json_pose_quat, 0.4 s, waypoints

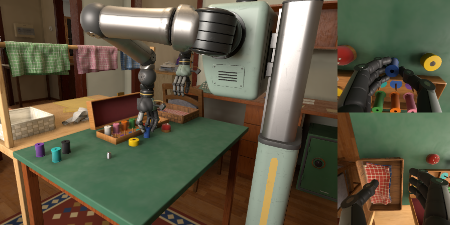R 401 -269 170, -1 1 -100, 1 100 1, 69, tips 0 -44 145, 23 43 146, 0 43 147, -23 43 146. L 418 38 43, 0 0 -100, 9 100 0, 23, tips 0 18 144, 23 -14 145, 0 -23 147, -23 -16 145. Base. Camera -148 809 389, 49 -83 -27, -85 -52 4
{"right": {"position": [0.401, -0.269, 0.170], "rotation": [0.005, -0.004, -1.000, -0.003], "gripper": 0.069, "thumb": [0.000, -0.044, 0.145], "index": [0.023, 0.043, 0.146], "middle": [0.000, 0.043, 0.147], "ring": [-0.023, 0.043, 0.146]}, "left": {"position": [0.418, 0.038, 0.043], "rotation": [0.001, 0.043, 0.999, -0.002], "gripper": 0.023, "thumb": [0.000, 0.018, 0.144], "index": [0.023, -0.014, 0.145], "middle": [0.000, -0.023, 0.147], "ring": [-0.023, -0.016, 0.145]}, "base": [0.000, 0.000, 0.000]}

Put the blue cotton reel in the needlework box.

{"right": {"gripper": 0.070}, "left": {"position": [0.419, 0.038, 0.065], "gripper": 0.009, "thumb": [0.000, 0.012, 0.142], "middle": [0.000, -0.012, 0.144]}}
